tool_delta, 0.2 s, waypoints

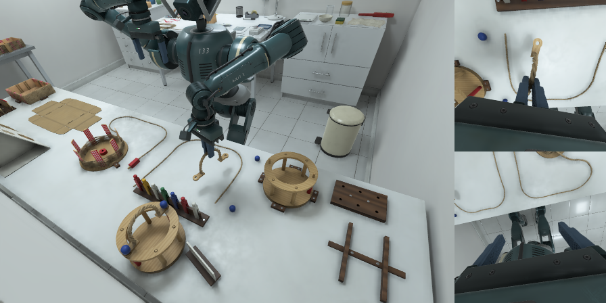R -306 303 854, 0 100 0, -88 0 47, 110. L -96 502 523, -1 100 -1, -71 0 71, 9. Base. Camera 1407, -5 69 72, 100 7 0

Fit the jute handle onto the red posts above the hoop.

R500500500 L476459449500500534491 B500500500
